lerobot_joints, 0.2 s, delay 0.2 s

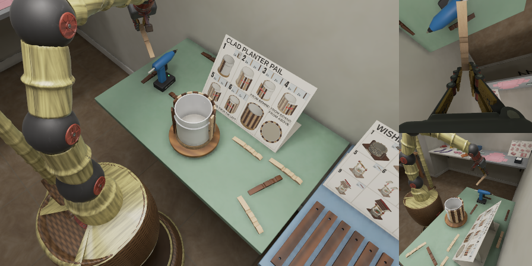R joints -26 6 14 96 37 41 -65, 577 382 299, 23 54 -81, -92 39 0, 18. Torso joints 125. Base. Camera 23 -472 1001, 40 38 -83, 69 -72 0
{"j1.pos": -25.5, "j2.pos": 6.1, "j3.pos": 14.4, "j4.pos": 96.0, "j5.pos": 36.9, "j6.pos": 40.6, "j7.pos": -64.9, "grip.pos": 14, "t1.pos": 124.6, "forward.pos": 0.0, "left.pos": 0.0, "turn_left.pos": 0.0}

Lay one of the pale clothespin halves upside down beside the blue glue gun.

{"j1.pos": -24.5, "j2.pos": -6.2, "j3.pos": 30.9, "j4.pos": 110.0, "j5.pos": 85.5, "j6.pos": 34.6, "j7.pos": -116.1, "grip.pos": 13, "t1.pos": 122.8, "forward.pos": 0.0, "left.pos": 0.0, "turn_left.pos": 0.0}
